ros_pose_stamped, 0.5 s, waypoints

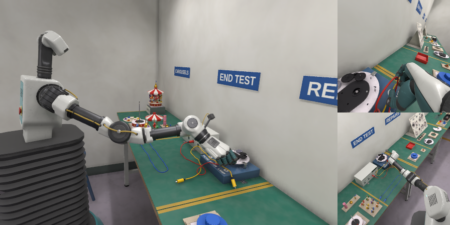R 563 -764 877, 46 -16 -87, -11 -99 13, 16, tips 17 25 106, 17 69 107, 6 43 74, -10 40 66, -21 39 60. Base. Camera -118 -1174 1281, 63 74 -25, 77 -64 3
pose: {position: {x: 0.5625, y: -0.7643, z: 0.8770}, orientation: {x: 0.966, y: -0.037, z: 0.243, w: 0.076}}
gripper: {position: 0.0161}
thumb: {thumb_x: 0.0171, thumb_y: 0.0252, thumb_z: 0.1063}
index: {index_x: 0.0172, index_y: 0.0692, index_z: 0.1069}
middle: {middle_x: 0.0061, middle_y: 0.0434, middle_z: 0.0741}
ring: {ring_x: -0.0099, ring_y: 0.0400, ring_z: 0.0662}
little: {little_x: -0.0213, little_y: 0.0390, little_z: 0.0597}
base: {forward: 0.0000, left: 0.0000, turn_left: 0.000}

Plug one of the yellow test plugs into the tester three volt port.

pose: {position: {x: 0.5595, y: -0.7707, z: 0.8755}, orientation: {x: 0.972, y: 0.124, z: 0.171, w: 0.106}}
gripper: {position: 0.0103}
thumb: {thumb_x: 0.0171, thumb_y: 0.0258, thumb_z: 0.1068}
index: {index_x: 0.0169, index_y: 0.0672, index_z: 0.1077}
middle: {middle_x: 0.0062, middle_y: 0.0435, middle_z: 0.0746}
ring: {ring_x: -0.0099, ring_y: 0.0400, ring_z: 0.0660}
little: {little_x: -0.0215, little_y: 0.0389, little_z: 0.0600}
